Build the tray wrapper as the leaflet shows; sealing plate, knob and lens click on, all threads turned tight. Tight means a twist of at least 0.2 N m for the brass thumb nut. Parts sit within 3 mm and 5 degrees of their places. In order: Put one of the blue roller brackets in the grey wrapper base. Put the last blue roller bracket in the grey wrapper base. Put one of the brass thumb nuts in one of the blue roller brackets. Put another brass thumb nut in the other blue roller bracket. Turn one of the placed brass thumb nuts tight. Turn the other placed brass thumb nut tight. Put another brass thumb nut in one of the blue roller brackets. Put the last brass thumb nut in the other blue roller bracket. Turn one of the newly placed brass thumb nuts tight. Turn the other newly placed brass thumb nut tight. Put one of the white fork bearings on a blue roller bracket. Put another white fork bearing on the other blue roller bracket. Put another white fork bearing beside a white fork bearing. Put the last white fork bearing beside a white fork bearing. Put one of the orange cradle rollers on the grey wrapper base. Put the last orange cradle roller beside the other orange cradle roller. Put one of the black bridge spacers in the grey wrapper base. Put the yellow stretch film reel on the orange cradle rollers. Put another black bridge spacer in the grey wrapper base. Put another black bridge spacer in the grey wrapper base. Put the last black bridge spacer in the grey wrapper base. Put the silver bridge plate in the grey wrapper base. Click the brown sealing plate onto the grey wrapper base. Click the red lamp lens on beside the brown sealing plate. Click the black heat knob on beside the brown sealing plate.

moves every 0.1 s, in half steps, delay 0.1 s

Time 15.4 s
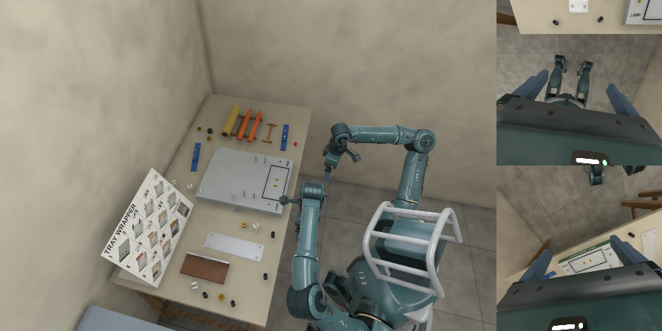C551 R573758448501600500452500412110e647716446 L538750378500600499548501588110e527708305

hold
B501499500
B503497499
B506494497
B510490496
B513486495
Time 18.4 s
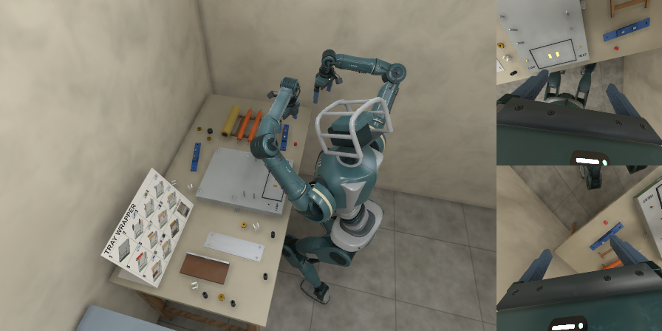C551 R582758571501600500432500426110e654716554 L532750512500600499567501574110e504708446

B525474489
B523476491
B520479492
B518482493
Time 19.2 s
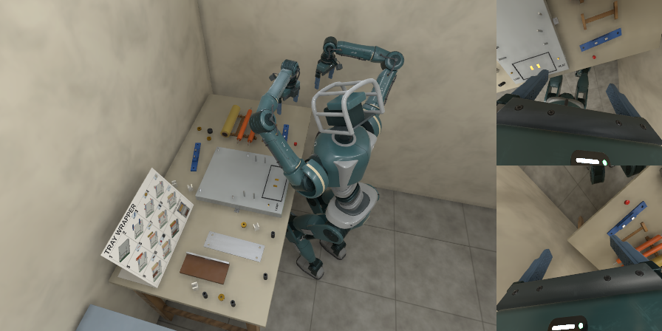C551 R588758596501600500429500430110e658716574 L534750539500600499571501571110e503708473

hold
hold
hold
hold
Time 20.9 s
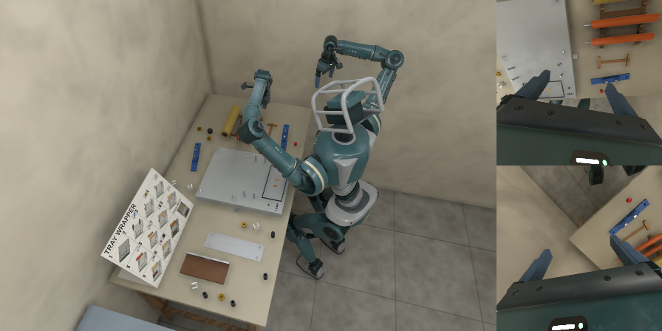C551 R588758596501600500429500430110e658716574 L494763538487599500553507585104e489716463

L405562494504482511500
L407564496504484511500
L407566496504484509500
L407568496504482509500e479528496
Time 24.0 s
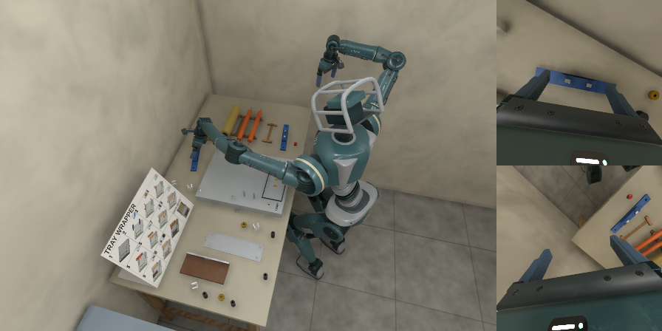C551 R593759599497600499421497439110e663719574 L408816533457590501502500600104e473753471

R536510515496528509500e539526492
R538516515494530509500e542534494
R539520513492532510500e544542495
R536526509488532511500e542548498
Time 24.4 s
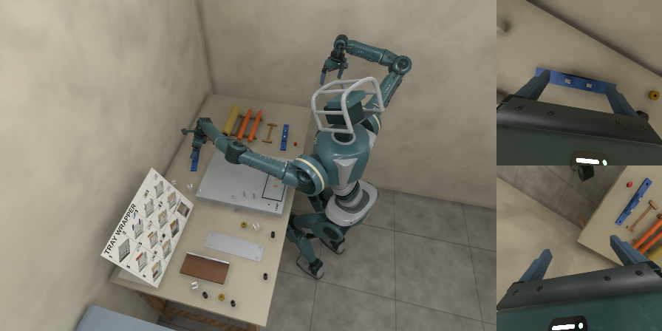C551 R599762601490599496411490455110e672726573 L408816533457590501502500600104e473753471

R532532508486534513500e541556500
R525538505484534513500e537562503
R516542501482532512500e530566508
R506544497480528510500e521568514
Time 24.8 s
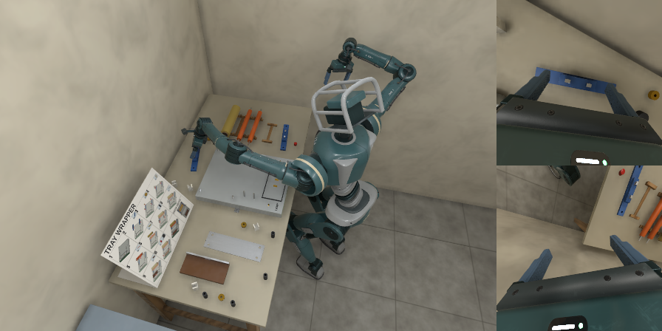C551 R606769602479597489405477480110e680739573 L408816533457590501502500600104e473753471

R493546493480526510500e514572518
R481548487480524510500e504574522
R469546479477520509500e497574525
R458542474476516505500e482570534
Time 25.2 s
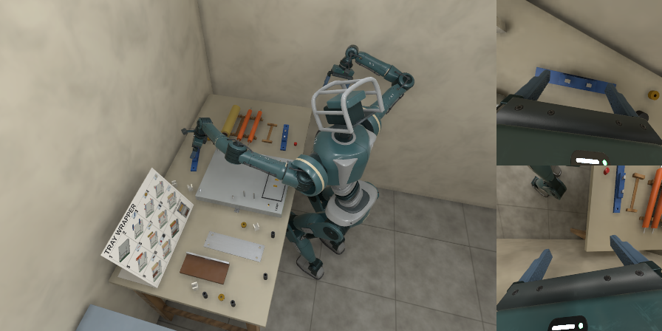C551 R603779600469593479405468502110e682755578 L408816533457590501502500600104e473753471

R447538470478512502500e469564541
R438532465482508500500e459560541
R435526458485504497500e451548542 Le502496500
R432520452487502494500e445534543
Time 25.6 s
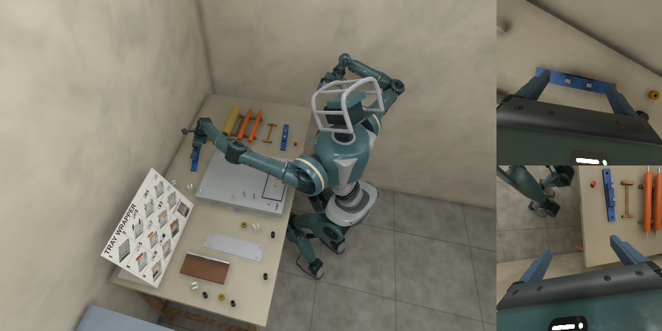C551 R591787593466588468406469514110e674768586 L408816533457590501502500600104e473752471

R429512449491500494500e437524543
R430508446494498491500e431512542
R438506445500498488500e426498539
R446504445503498485500e425486535
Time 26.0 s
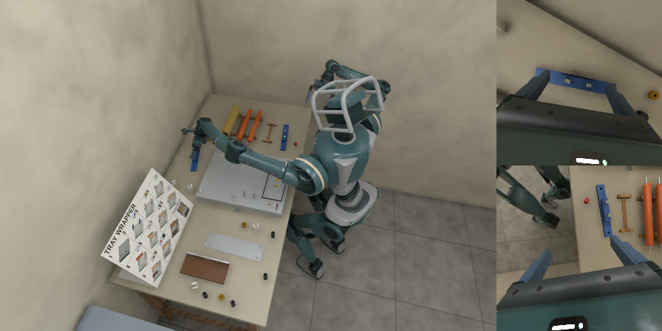C551 R575790580473589463404477515110e659771595 L408816533457590501502500600104e473752471

R453502448507498484500e430478530
R460500451511498486500e432472526
R466502454515498485500e436464519 Le500498502
R472502461516500487500e439458512
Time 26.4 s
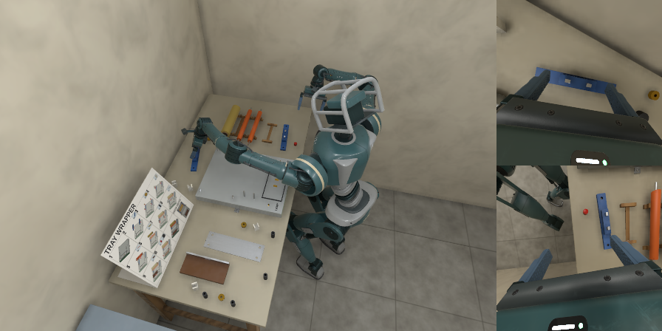C551 R567790571483594469402486513110e644765601 L408816533457590501502500600104e474752471

R477502468518502486500e447456508
R484502472518504488500e454454503
R489504476518504488500e459454500
R493504483518504490500e463460497
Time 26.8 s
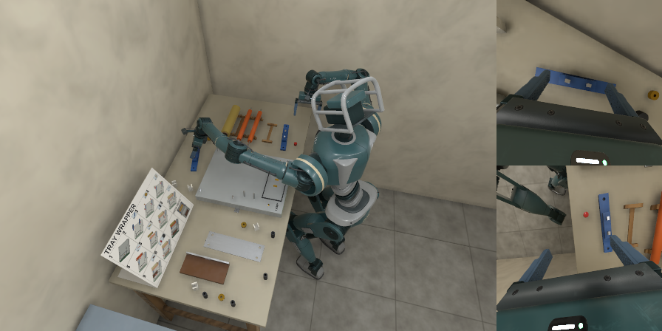C551 R562791564493599484401495514110e633755602 L408816533457590501502500600104e474752471

R494502489517504491500e469462496
R496502491515504493500e475466495
R497502494513502495500e480470494
R499502496511502496500
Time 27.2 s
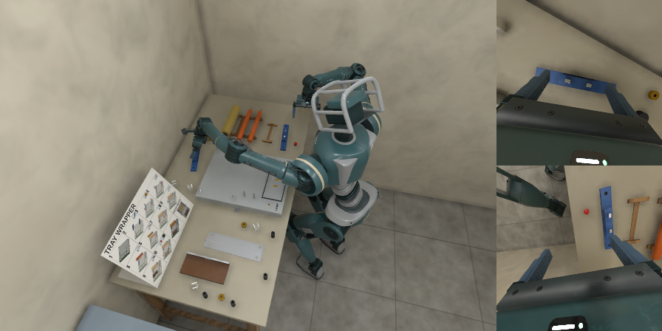C551 R561791562499600496401499516110e627747600 L408816533457590501502500600104e474752471

R500500498507502496500
hold
Re502492498
hold
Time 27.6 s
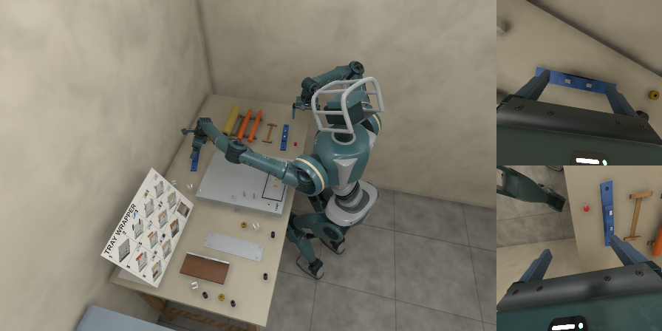C551 R561791561500600500401500517110e625745600 L408816533457590501502500600104e474752471

R500500500
hold
R500502500502500500460 L500502500
R492502502502500500460 L502518502
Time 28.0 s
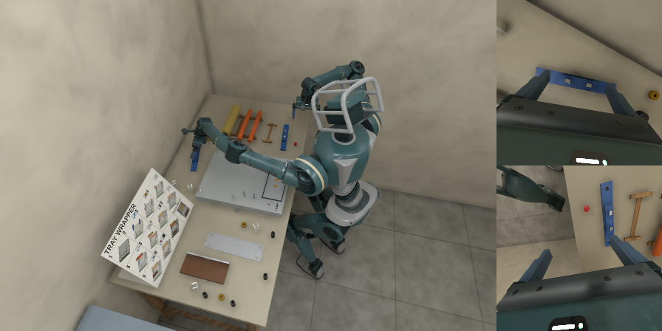C551 R561791562500600500401500517100e626745600 L408816533457590501502500600104e474752471

R484504503500500500460 L505540503
R471518506498502500460 L505550503498500502500
R459534510500502500460 L500546502498500502474
R449554512500500500462 L500534500
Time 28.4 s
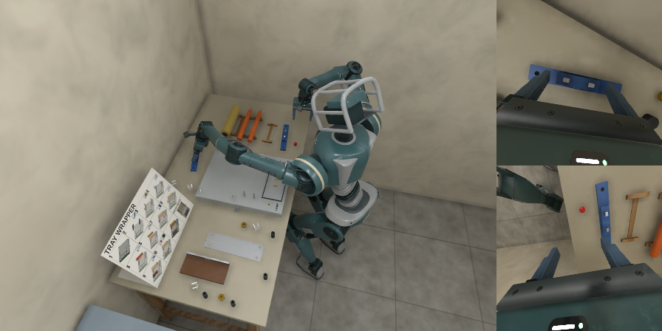C551 R556795563500600500402500518069e621747600 L409825533456590500503501600100e473757472

R445568513 L500520500
R445576513 L500508500
R447574512
R451562510
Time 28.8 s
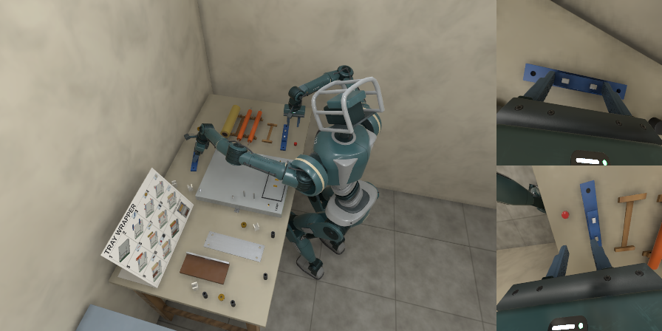C551 R543812566501600500402501517040e611754600 L409827533456590500502501600087e473758473

R459544508
R469524506 L500502500
R480512504 L502494500
L506478499502498498500
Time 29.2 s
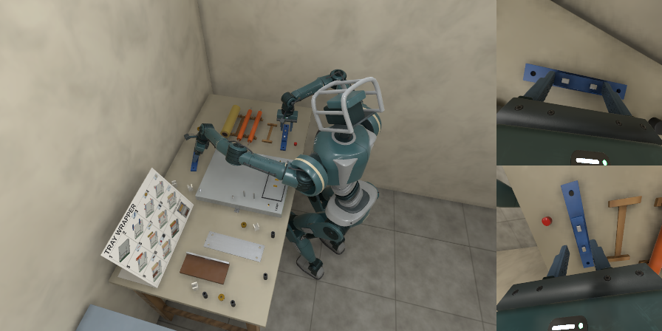C551 R537817567500600500402500517040e605757599 L409827533456590500503501600087e473757472

R498500502 L514458497502496498500
L534442495503490495500
R500498500 L558436493502484491500
L574434492502482491500
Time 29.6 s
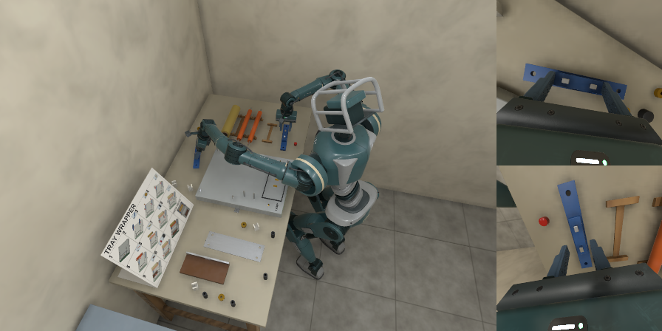C551 R537817567500600500402500517040e605757599 L418815532460592498494499600087e473750468

L584434490502480491500
L589438489502480489500
L593444486502480489500
L597450487502478489500
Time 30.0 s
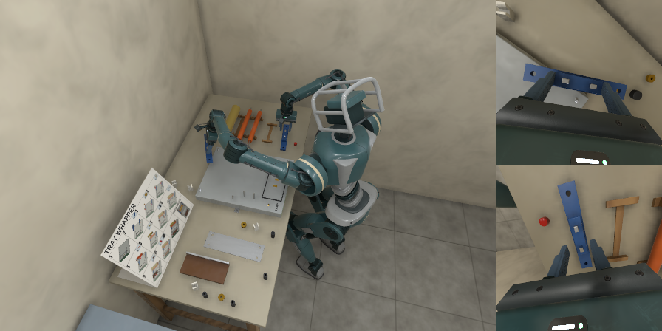C551 R537817567500600500402500517040e605757599 L434804529466594495481498598087e474739461

L597454487500478490500
L593466488500480490500
L586476489500482492500e512470489
Re502490500 L563488490499488494500
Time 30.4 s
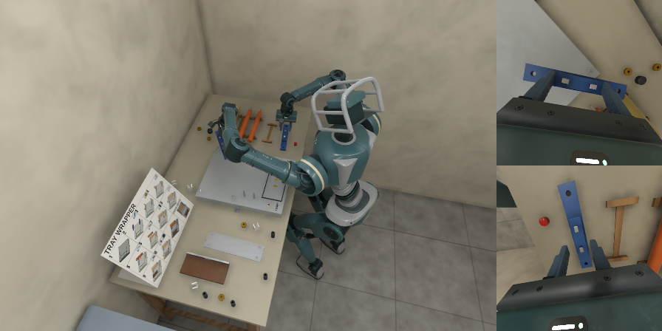C551 R537817567500600500402500517040e605757599 L454796527473596491466499594087e477732458

L542496494499492496500
L520502498
L506500501
hold
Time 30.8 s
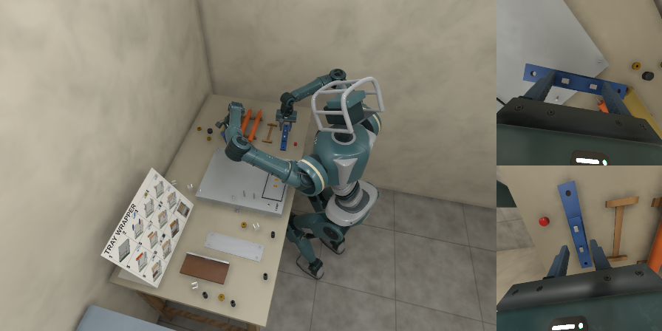C551 R537817567500600500402500517040e605756599 L459796526475596490463500593087e477731457

hold
R500522498
R499542496502500498500
R500552498
R500546498502500500474
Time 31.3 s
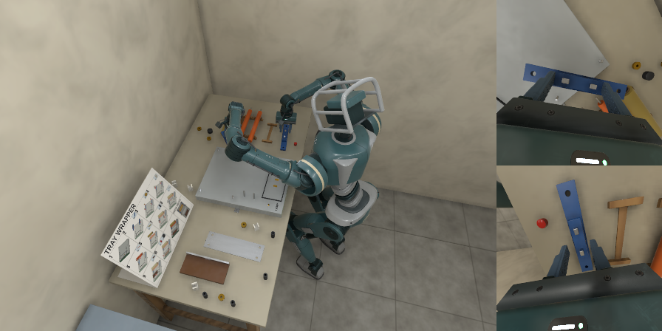C551 R537824567501600501401501517040e603759599 L459796526475596490463500593087e477731457

R500532500
R500518500
hold
hold
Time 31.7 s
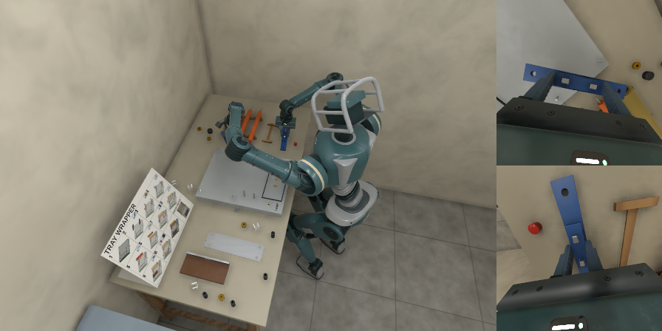C551 R537828566501600502401501517024e603761599 L459796526475596490463500593087e477731457

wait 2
R500500500 L500498500
R500492500
R500472502498496500500
R499452506498490502500
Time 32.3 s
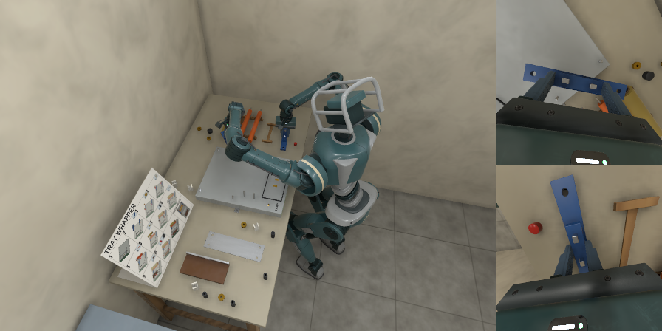C551 R537826567501600501401501516023e603760599 L459796526475596490463500593087e477731457

R496436513500480502500
R494426520500470500500
R491420524500464500500
R491420528500462500500
